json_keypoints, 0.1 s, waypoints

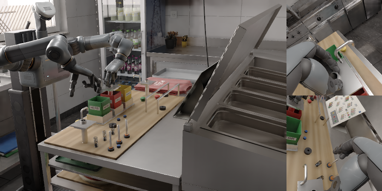R 585 -361 241, 0 1 -100, 58 82 1, 96, tips 17 -10 122, 29 105 124, 6 105 125, -13 40 67. L 505 -24 181, -15 0 -99, 7 100 -1, 15, tips 17 -31 123, 25 -61 124, 6 -65 123, -14 -42 56. Base. Camera 1389 -1451 649, -41 86 -31, 90 43 -2
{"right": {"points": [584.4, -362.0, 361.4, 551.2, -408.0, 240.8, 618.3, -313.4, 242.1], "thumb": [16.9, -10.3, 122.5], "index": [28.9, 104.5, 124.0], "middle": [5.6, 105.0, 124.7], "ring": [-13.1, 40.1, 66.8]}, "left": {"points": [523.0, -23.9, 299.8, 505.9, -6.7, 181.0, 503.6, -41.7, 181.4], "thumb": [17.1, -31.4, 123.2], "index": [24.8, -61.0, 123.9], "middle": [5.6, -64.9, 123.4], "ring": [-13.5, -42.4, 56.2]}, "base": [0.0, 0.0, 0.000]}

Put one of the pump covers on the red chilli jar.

{"right": {"points": [585.3, -367.9, 362.2, 551.6, -413.6, 241.7, 620.0, -319.9, 242.8], "thumb": [17.1, -10.4, 122.4], "index": [29.4, 105.2, 123.4], "middle": [5.6, 104.9, 124.7], "ring": [-13.2, 40.1, 66.3]}, "left": {"points": [523.3, -22.8, 300.7, 505.8, -13.2, 181.9, 504.4, -33.4, 182.2], "thumb": [19.1, -60.4, 111.2], "index": [24.3, -49.8, 120.0], "middle": [5.6, -48.7, 115.5], "ring": [-13.4, -42.5, 56.1]}}
